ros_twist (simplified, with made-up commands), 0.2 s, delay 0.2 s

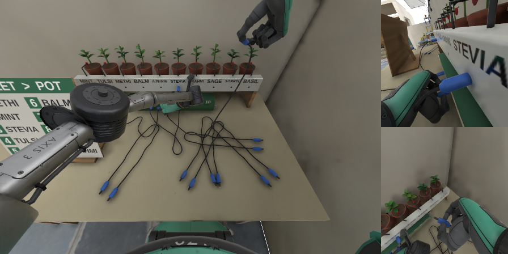R 559 -152 356, 26 48 -84, 44 -83 -34, 2, tips 19 33 107, 18 56 109, 7 45 63, -10 43 56, -22 42 51. L 644 120 31, 41 20 -89, 5 -98 -19, 0, tips 16 -38 105, 18 -60 108, 7 -45 62, -10 -43 56, -22 -41 51. Base. Head 0 43. Camera 133 1 492, 64 0 -77, 0 -100 0

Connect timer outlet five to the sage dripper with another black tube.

right_twist: {linear: {x: 0.000, y: 0.000, z: 0.000}, angular: {x: 0.00, y: 0.00, z: 0.00}}
right_gripper: {position: 0.000}
right_thumb: {thumb_x: 0.000, thumb_y: 0.000, thumb_z: 0.000}
right_index: {index_x: 0.000, index_y: 0.000, index_z: 0.000}
right_middle: {middle_x: 0.000, middle_y: 0.000, middle_z: 0.000}
right_ring: {ring_x: 0.000, ring_y: 0.000, ring_z: 0.000}
right_little: {little_x: 0.000, little_y: 0.000, little_z: 0.000}
left_twist: {linear: {x: 0.002, y: 0.003, z: 0.002}, angular: {x: 0.00, y: 0.00, z: 0.00}}
left_gripper: {position: 0.000}
left_thumb: {thumb_x: 0.000, thumb_y: 0.000, thumb_z: 0.000}
left_index: {index_x: 0.000, index_y: 0.000, index_z: 0.000}
left_middle: {middle_x: 0.000, middle_y: 0.000, middle_z: 0.000}
left_ring: {ring_x: 0.000, ring_y: 0.000, ring_z: 0.000}
left_little: {little_x: 0.000, little_y: 0.000, little_z: 0.000}
cmd_vel: {linear: {x: 0.000, y: 0.000}, angular: {z: 0.00}}
head: {pan: 0.00, tilt: 0.00}
